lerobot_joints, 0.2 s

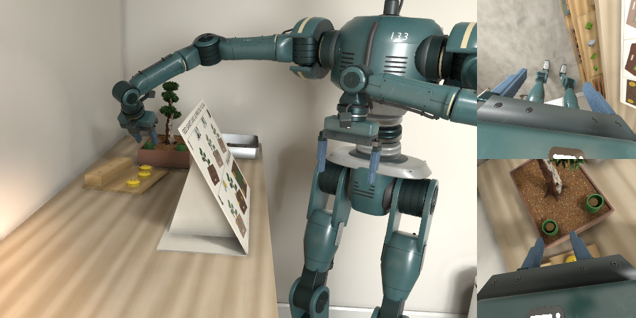R joints 81 73 -112 59 84 -96 150, 288 -654 954, -58 -19 -79, -30 95 -1, 50. L joints 72 27 -80 116 -104 98 -94, 360 59 1019, 0 0 -100, 0 -100 0, 110. Torso joints 498. Base. Camera 1340 447 1317, -79 -55 -26, -58 81 5
{"right_j1.pos": 81.5, "right_j2.pos": 72.9, "right_j3.pos": -111.8, "right_j4.pos": 59.1, "right_j5.pos": 83.9, "right_j6.pos": -95.5, "right_j7.pos": 150.1, "right_grip.pos": 46, "left_j1.pos": 72.2, "left_j2.pos": 27.4, "left_j3.pos": -80.1, "left_j4.pos": 116.0, "left_j5.pos": -103.6, "left_j6.pos": 98.2, "left_j7.pos": -93.7, "left_grip.pos": 100, "t1.pos": 497.8, "forward.pos": 0.0, "left.pos": 0.0, "turn_left.pos": 0.0}

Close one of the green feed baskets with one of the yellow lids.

{"right_j1.pos": 80.4, "right_j2.pos": 66.6, "right_j3.pos": -113.6, "right_j4.pos": 57.2, "right_j5.pos": 85.3, "right_j6.pos": -93.4, "right_j7.pos": 151.0, "right_grip.pos": 46, "left_j1.pos": 72.2, "left_j2.pos": 27.4, "left_j3.pos": -80.0, "left_j4.pos": 116.0, "left_j5.pos": -103.6, "left_j6.pos": 98.2, "left_j7.pos": -93.7, "left_grip.pos": 100, "t1.pos": 497.7, "forward.pos": 0.0, "left.pos": 0.0, "turn_left.pos": 0.0}
